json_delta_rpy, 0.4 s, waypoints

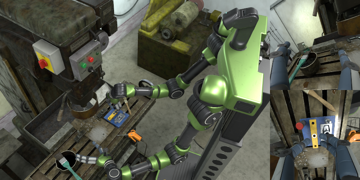R 605 81 89, -4 2 -100, -97 23 4, 24, tips 0 -21 145, 12 20 146, -12 20 147. L 602 434 153, 99 -12 0, -11 -89 -44, 126, tips 0 75 145, 12 -74 147, -12 -74 147. Base. Camera 147 871 1355, 24 -60 -77, -93 -38 1

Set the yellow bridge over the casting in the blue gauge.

{"right": {"position": {"x": 1.4, "y": 4.5, "z": -22.2}, "rotation": {"roll": -0.6, "pitch": 0.4, "yaw": 0.0}, "grip": 0.24, "thumb": {"thumb_x": 0.0, "thumb_y": -3.0, "thumb_z": 0.0}, "index": {"index_x": 0.0, "index_y": 3.0, "index_z": 0.0}, "middle": {"middle_x": 0.0, "middle_y": 3.0, "middle_z": -1.0}}, "left": {"position": {"x": 0.0, "y": 0.1, "z": 0.0}, "thumb": {"thumb_x": 0.0, "thumb_y": 0.5, "thumb_z": -0.2}}}
